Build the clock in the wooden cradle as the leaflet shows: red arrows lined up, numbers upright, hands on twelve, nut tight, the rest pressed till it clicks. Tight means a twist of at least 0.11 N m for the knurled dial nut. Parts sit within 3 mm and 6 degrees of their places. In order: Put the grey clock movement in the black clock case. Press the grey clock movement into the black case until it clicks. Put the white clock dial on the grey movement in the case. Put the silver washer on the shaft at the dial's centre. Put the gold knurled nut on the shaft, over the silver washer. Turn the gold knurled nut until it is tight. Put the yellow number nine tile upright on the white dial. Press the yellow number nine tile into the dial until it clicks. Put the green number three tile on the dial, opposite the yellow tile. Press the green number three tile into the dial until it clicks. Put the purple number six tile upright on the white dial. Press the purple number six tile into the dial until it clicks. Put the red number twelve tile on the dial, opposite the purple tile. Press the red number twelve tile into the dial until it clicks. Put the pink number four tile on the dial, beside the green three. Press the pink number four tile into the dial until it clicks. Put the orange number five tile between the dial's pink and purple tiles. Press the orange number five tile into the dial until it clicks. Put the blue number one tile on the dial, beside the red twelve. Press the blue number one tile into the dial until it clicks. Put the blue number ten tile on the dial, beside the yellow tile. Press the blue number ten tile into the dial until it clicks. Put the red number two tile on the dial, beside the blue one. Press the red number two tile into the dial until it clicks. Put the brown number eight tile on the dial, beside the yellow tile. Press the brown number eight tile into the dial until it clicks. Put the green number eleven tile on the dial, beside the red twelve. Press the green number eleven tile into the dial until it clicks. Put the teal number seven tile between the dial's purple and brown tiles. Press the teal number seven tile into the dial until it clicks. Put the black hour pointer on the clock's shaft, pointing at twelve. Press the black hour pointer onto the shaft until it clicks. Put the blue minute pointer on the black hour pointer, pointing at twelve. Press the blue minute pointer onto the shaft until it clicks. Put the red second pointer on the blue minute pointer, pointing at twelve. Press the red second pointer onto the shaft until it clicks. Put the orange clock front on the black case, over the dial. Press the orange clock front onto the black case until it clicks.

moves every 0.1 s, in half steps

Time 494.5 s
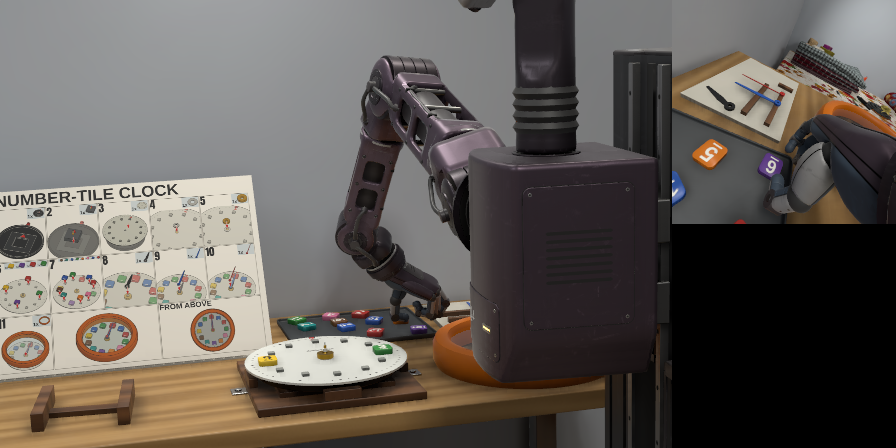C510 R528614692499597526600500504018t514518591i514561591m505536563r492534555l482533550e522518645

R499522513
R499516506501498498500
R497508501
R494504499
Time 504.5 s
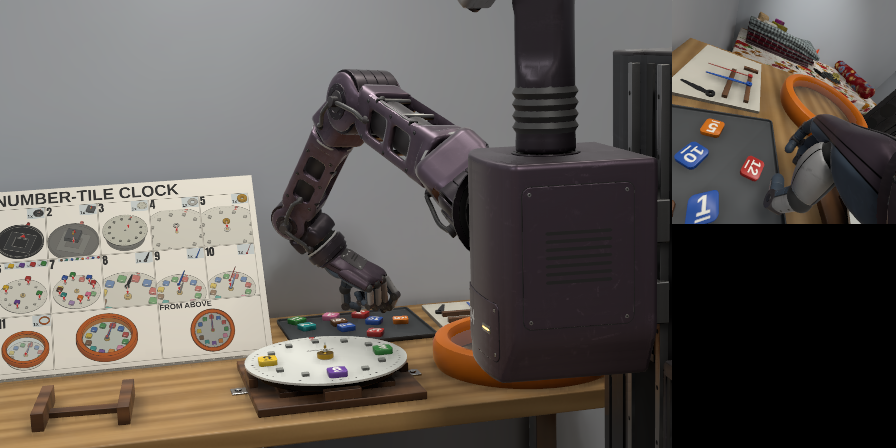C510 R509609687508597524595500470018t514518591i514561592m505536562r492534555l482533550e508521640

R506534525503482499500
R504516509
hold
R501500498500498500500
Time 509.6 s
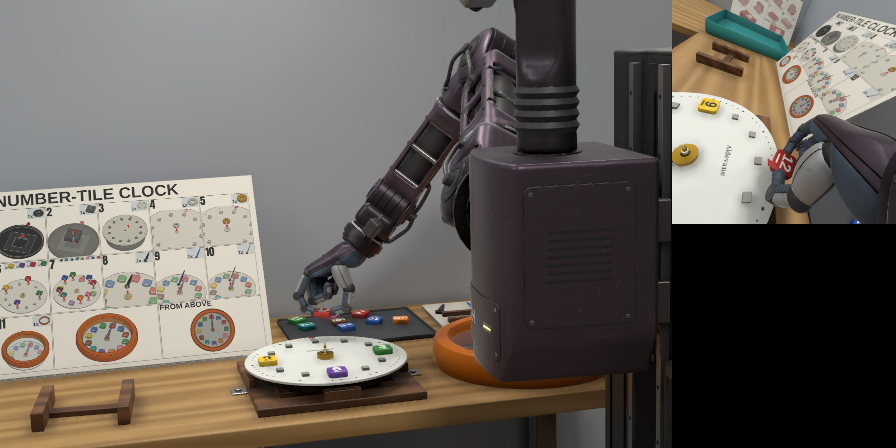C510 R490602659494597475403500522011t515522590i515556592m505538553r492536547l482535543e552511643

R480518471500436500500e429512512
R486516477500446500500e435512509
R489510484500464500500e452510505
R495506490500480500500e470508502
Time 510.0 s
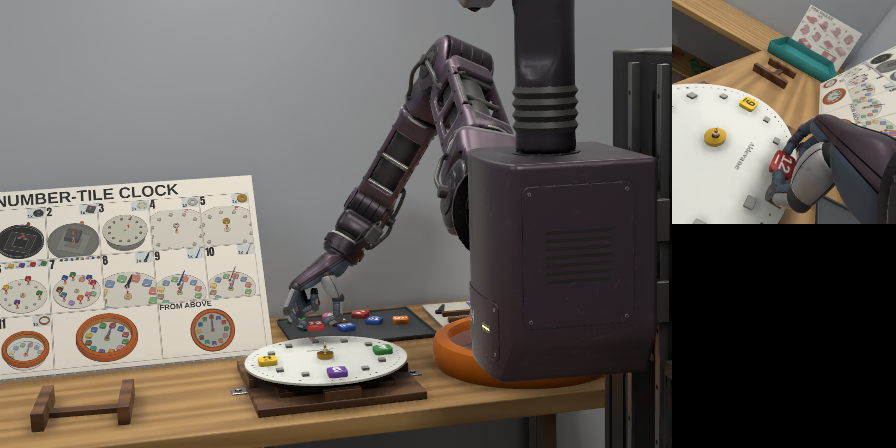C510 R487605655504597475401500484011t515522591i515555592m505538553r492536547l482535543e540512645

hold
hold
hold
hold
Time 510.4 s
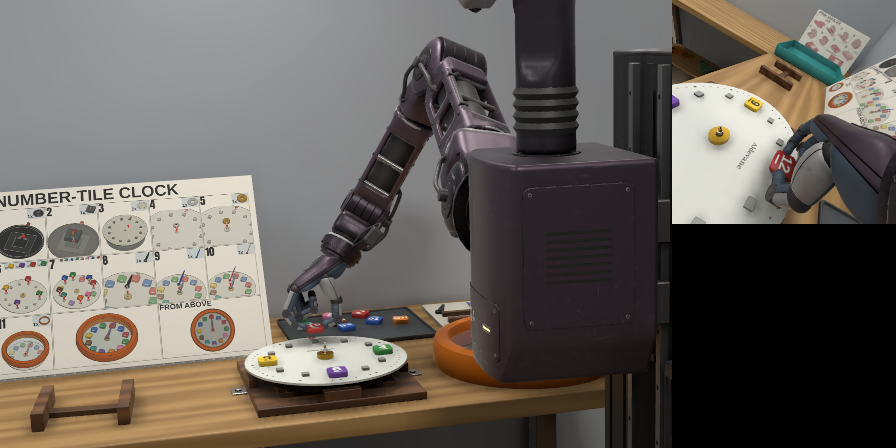C510 R487606655505597475402500481011t515522591i515555592m505538553r492536547l482535543e538513645

R498512499e491508504
R498524496500502500500e482514505
R498526496e480516506
R499518497
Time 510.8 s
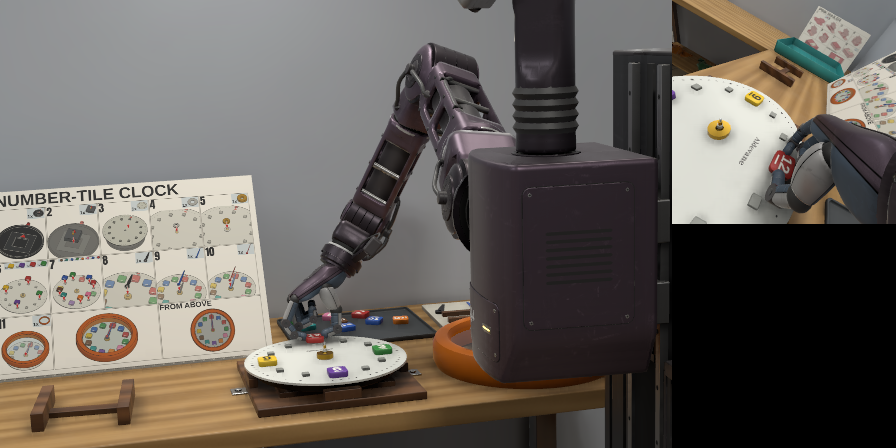C510 R486610654505597474402500482012t515522590i515555592m505538553r492536547l482535543e536515646

R501508498501500498500
hold
Rt501507497i501491496
Rt501509497i501490495
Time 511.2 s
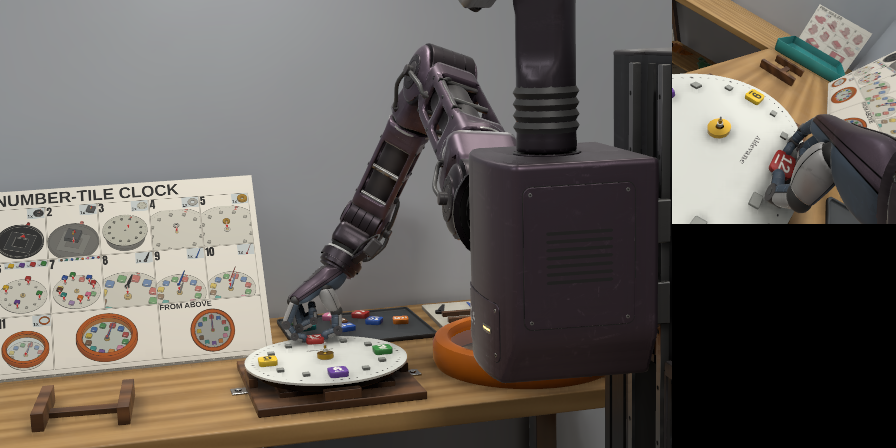C510 R486610654505597475402501482012t515522590i515556592m505538553r492536547l482535543e535515646

Rt501510497i502489495
Rt500505499i501494498
Rt499500500i501500500
Rt499498500i499502500
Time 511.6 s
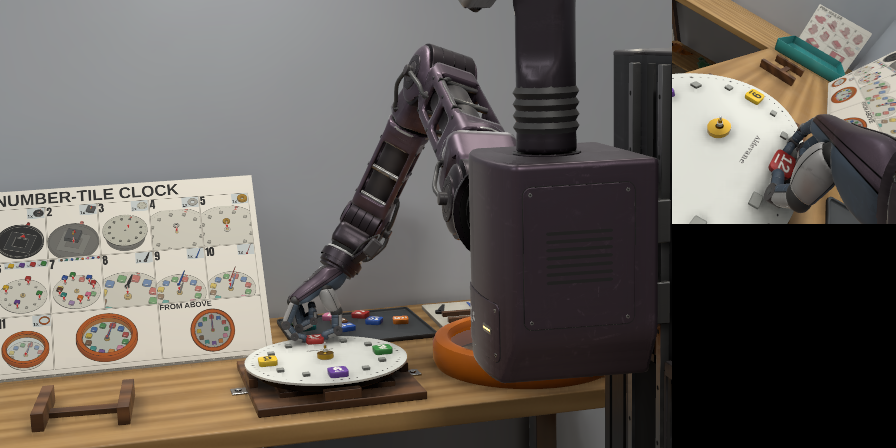C510 R486610655505597475402501482012t516522590i515556592m505538553r492536547l482535543e535515646

Rt499495501i499504500
hold
Rt500498500
Rt500500499i500502500m500499503r500500502l500500502
Rm500499504r500500503
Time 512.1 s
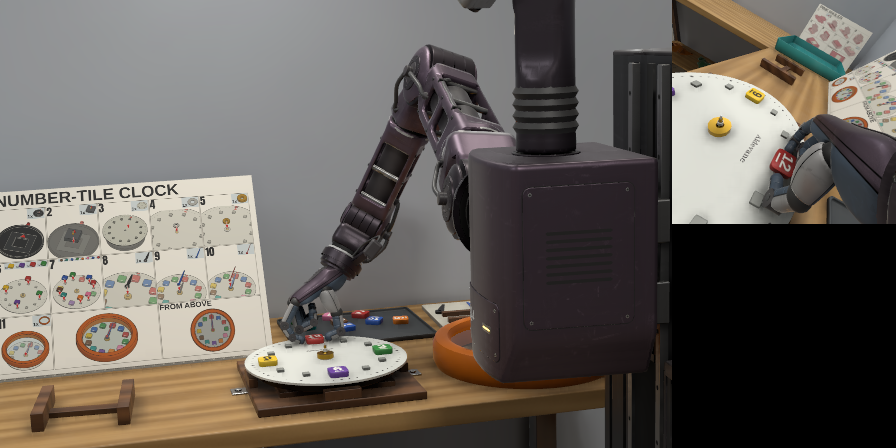C510 R487611654505597475402501482018t515518591i514560592m505537554r492536547l482535543e535515646

R498492499t499500500m500500505r500499502l500499502
R498478499m500500505r500499505l501498503e489482491
R493474496m500500505r500500503l500499503e481478488
R484484492r500500503e478488491
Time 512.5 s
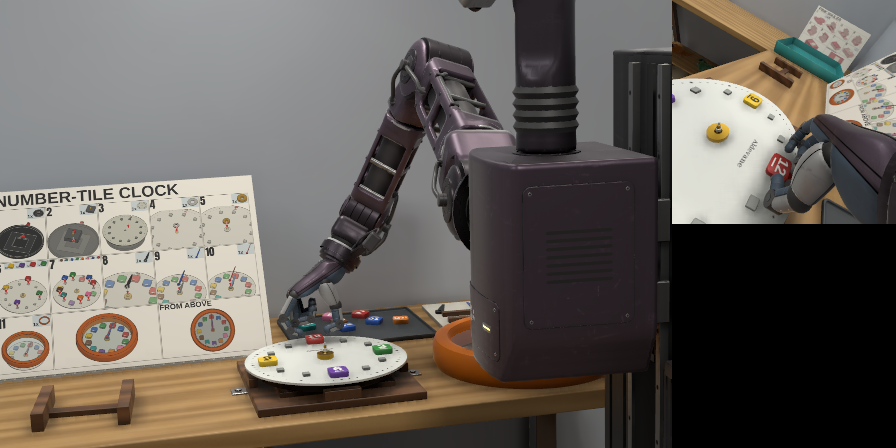C510 R486607654506597475402501482018t514518591i514561592m505537560r492535552l482533547e533512644

R476498492r500500502l500500501e478502498
R477504495m500500501l500500501e478508501
R484508495r500500502l500500501e485510502
R493512496l500500501e492514505
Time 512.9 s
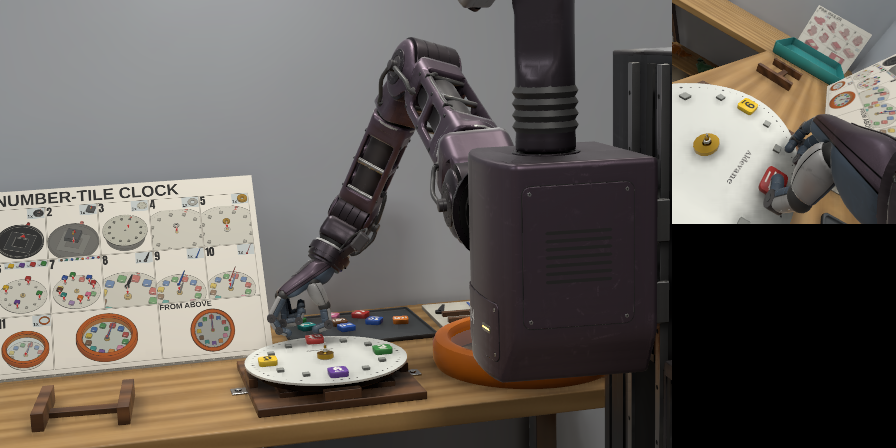C510 R482608653506597475402501482018t514518591i514561592m505537562r492535554l482533548e529512644

R497516498l501500501e497516508
R500518500r500499501e499518509
R501520498e499518509
R499518497l500500501
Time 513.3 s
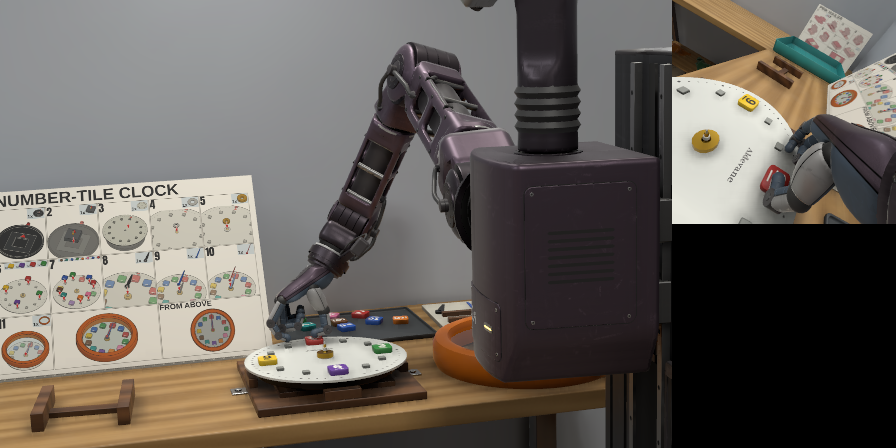C510 R482609654506597475402501482017t515519589i514561592m505537562r492534555l482533549e529514644

hold
hold
R498498496t498498503
R499478502499502502500t498498504
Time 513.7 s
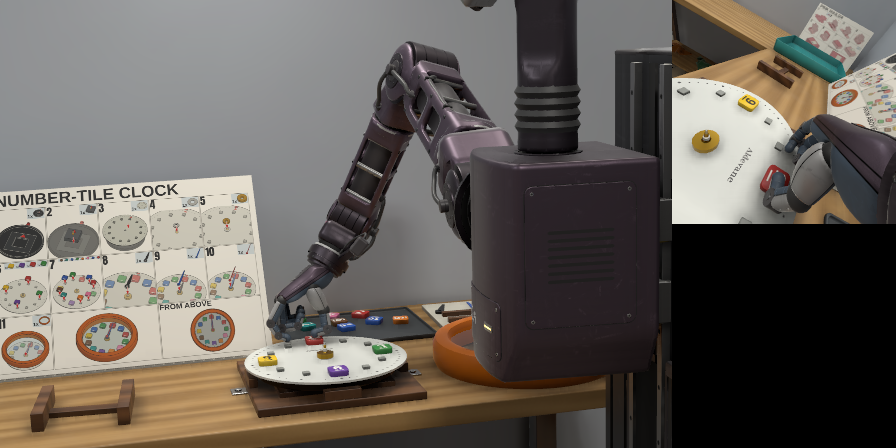C510 R482609654506597475402502482018t514518590i514561592m505537562r492534556l482533550e528514644

R502458523505506503500
R510446549512512503500t500500501
R515456578519516503500t501501499
R516472602522520502500
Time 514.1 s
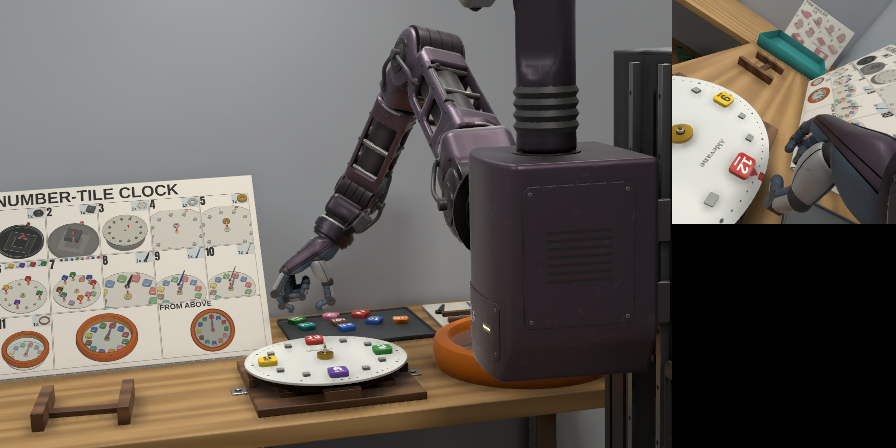C510 R483600666502599484400501491018t514518591i514561592m505537562r492534556l482533550e530508642

R518488615524522503500
R518496618525522502500
R519500616526522500500
R519500613524522499500
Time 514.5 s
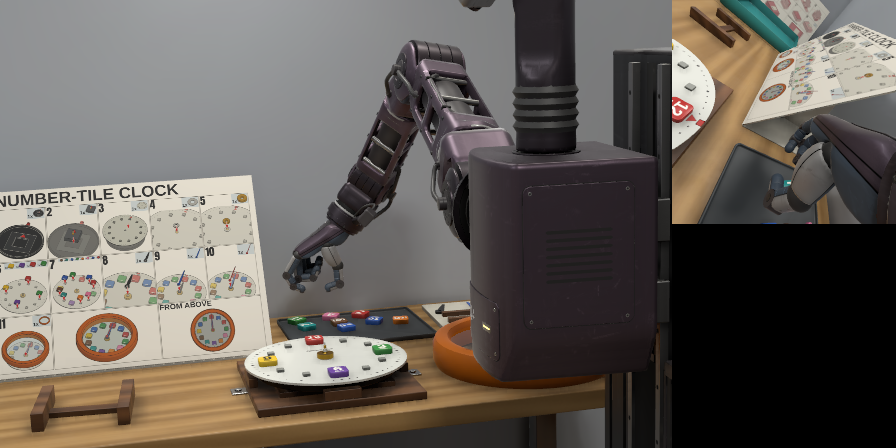C510 R487599688500600498400500505018t514518591i514561592m505537562r492534556l482533550e531512644

R519508613525522497500
R517520612527522495500
R514540601527522495500
R513556584527522495500
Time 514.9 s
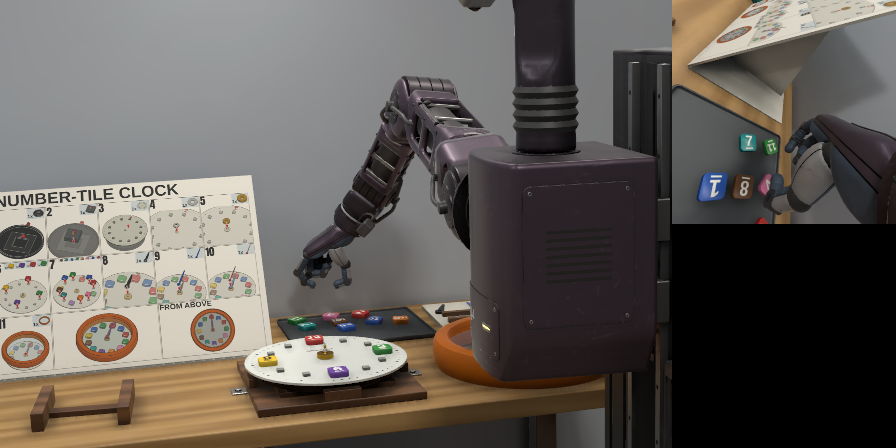C510 R491605714504598517402500522018t514518591i514561592m505537562r492534556l482533550e529525649

R509554557521516497500
R505540534514510497500
R501522513
hold
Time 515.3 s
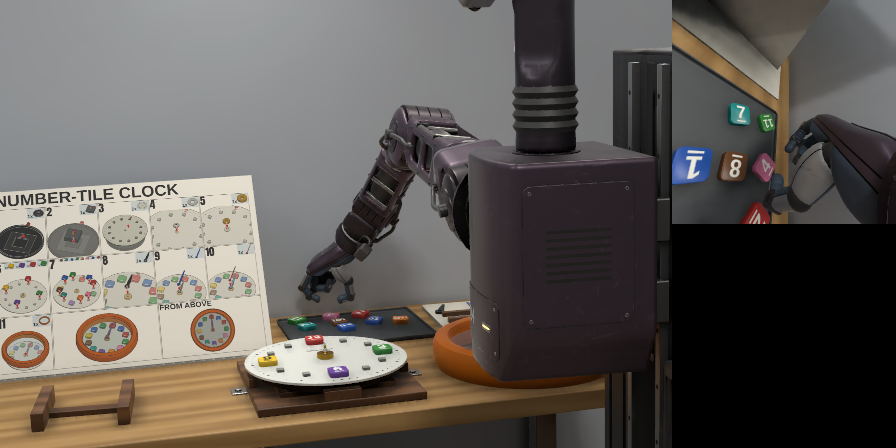C510 R492611721507597524404500528018t514518591i514561592m505537562r492534556l482533550e529535651

hold
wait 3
R500498496
hold
R500498496
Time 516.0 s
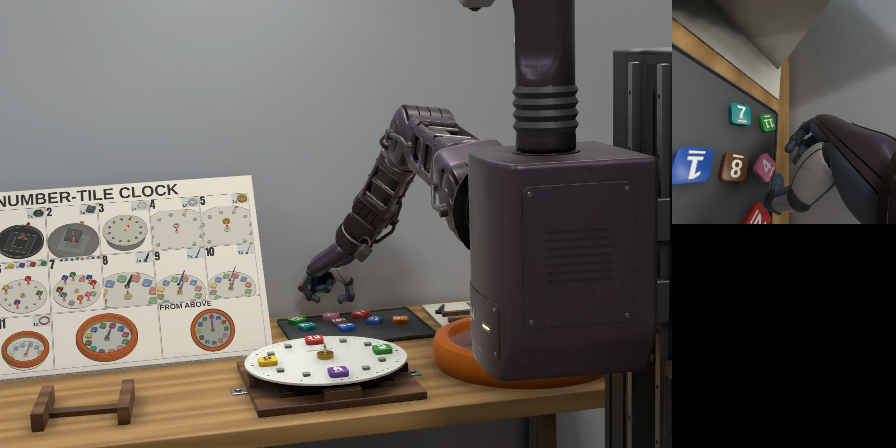C510 R492612721507597525404500528018t514518591i514561592m505537562r492534556l482533550e529535651

hold
hold
R500508496500502500500
R502520497
R503530499502502501500
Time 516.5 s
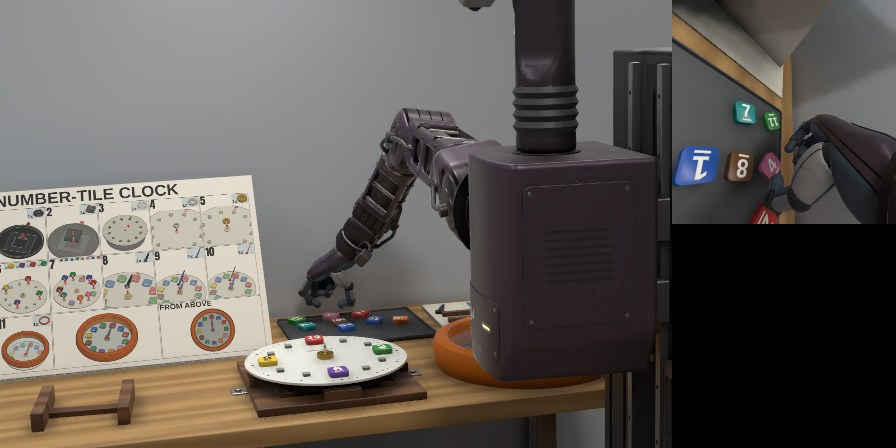C510 R492614720507597524404500529018t514518591i514561592m505537562r492534556l482533550e529536651

R503532499502502501500
R502524497
R500514496
hold
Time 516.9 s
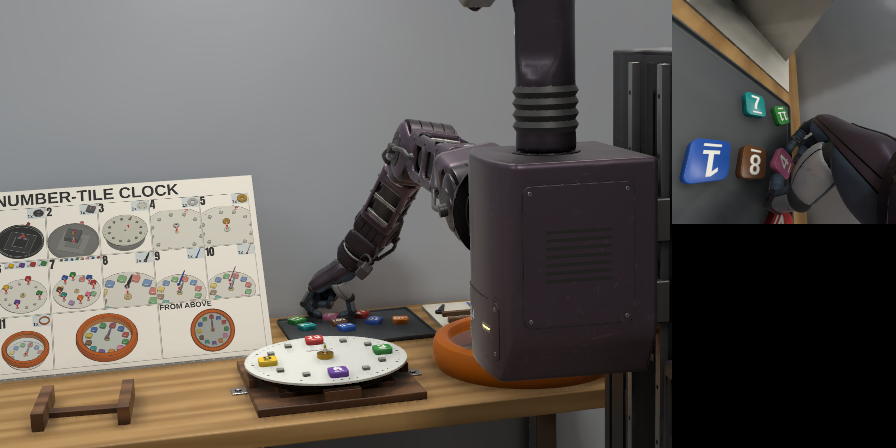C510 R492619721507597525404499530018t514518591i514561591m505537562r492534556l482533550e529540652

hold
hold
Rt500504500i500495501
hold
Rt500504500
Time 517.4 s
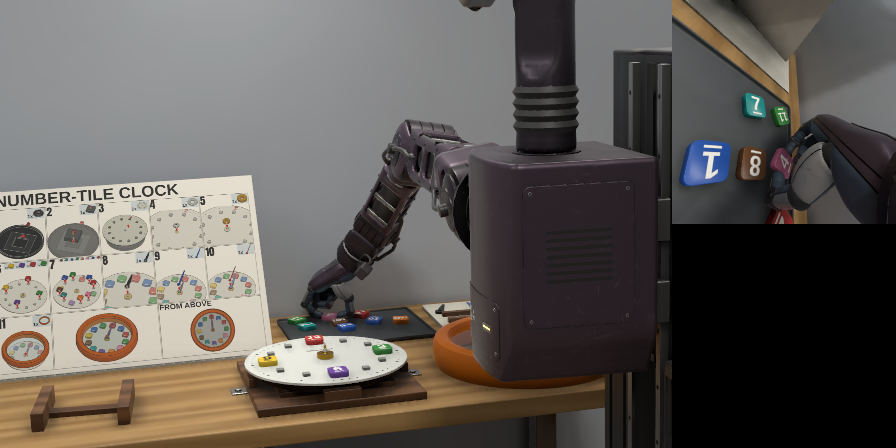C510 R492619721507597525404499530013t514521591i514557592m505537562r492534556l482533550e529541652

Rt500503500i500495500
R502504497t500500499i500497499
Rt500505497i501493497m500500498r500500498l500500498
Rt501511495i502489494m500500497
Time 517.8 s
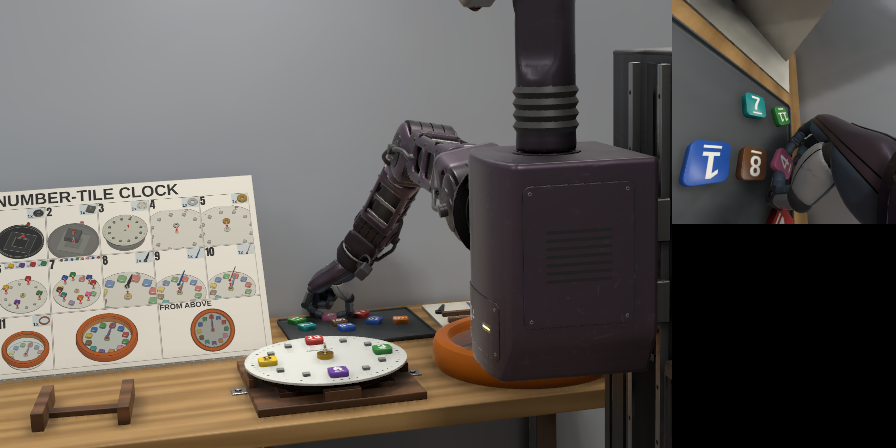C510 R492619721507597525404499530012t514521590i515555591m505537562r492534555l482533550e529541652

R502502497t501512496i502489495r500500497l501500498
R502498497t501513495i502487495m500500497l501500498
R501486494501504498500r500500498
R502468489501510498500m500500497r500500498l500500498
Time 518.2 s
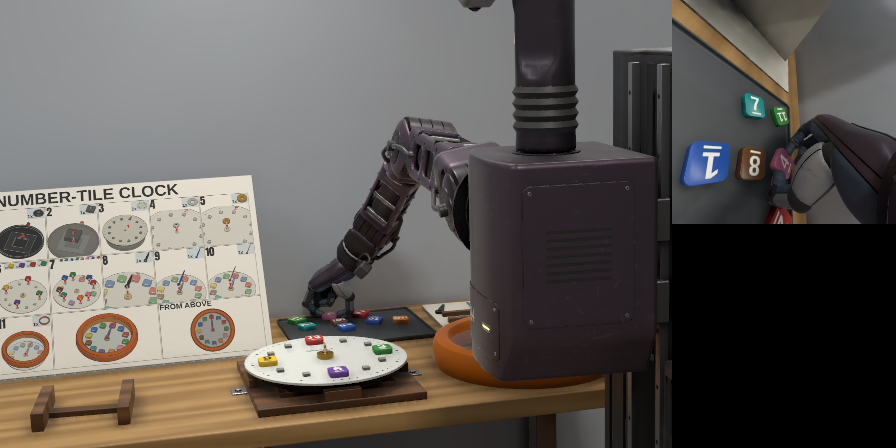C510 R492618721508597525405500530011t514522590i514555591m505537558r492534552l482533547e529539652

R501444479500530500500t501509497i502490496r500500498l500500498
R505430465500548500500t501507497i502492496m500500497r500500498
R509428449500562500500t501506498i501493497r500500498l500500498
R512436436500570500500t501507497i501492496m500500498r500500498
